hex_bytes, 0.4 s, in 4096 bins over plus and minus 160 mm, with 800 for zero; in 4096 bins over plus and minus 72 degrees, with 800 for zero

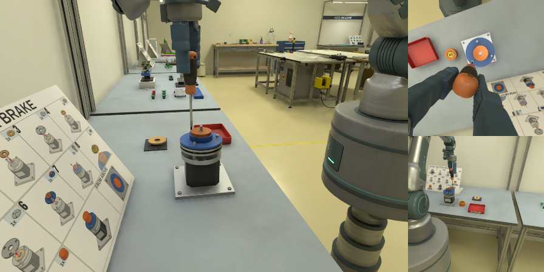R -46 77 603, 2 100 1, -43 2 -90, 32. Base. Camera 376, 0 38 92, 100 0 0

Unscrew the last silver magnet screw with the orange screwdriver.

8B07E78038137F127FBEC800800800
